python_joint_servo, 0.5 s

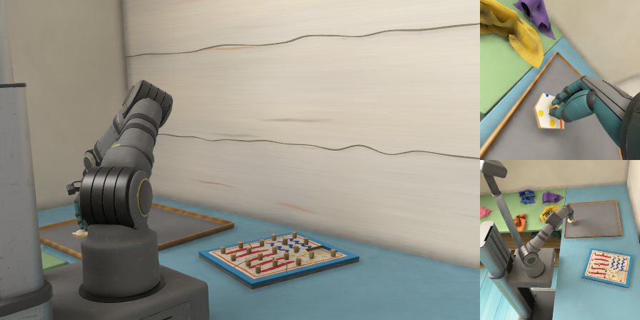R joints -34 52 43 86 -47 21 10, 267 526 829, 0 0 -100, 13 99 0, 5, tips 13 30 105, 18 47 106, 4 48 105. Torso joints 499. Base. Camera -425 -822 1228, 68 72 -16, 72 -69 -3
arm.servo_j([-0.591, 0.911, 0.746, 1.498, -0.814, 0.362, 0.182])
arm.gripper.move(0.005)
arm.move_thumb(0.013, 0.030, 0.105)
arm.move_index(0.018, 0.047, 0.106)
arm.move_middle(0.004, 0.048, 0.105)
torso.move(0.499)
base.move(0.000, 0.000, 0.000)

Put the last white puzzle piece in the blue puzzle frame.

arm.servo_j([-0.489, 0.859, 0.758, 1.590, -0.796, 0.341, 0.160])
arm.gripper.move(0.000)
arm.move_thumb(0.012, 0.035, 0.103)
arm.move_index(0.018, 0.046, 0.105)
arm.move_middle(0.004, 0.044, 0.103)
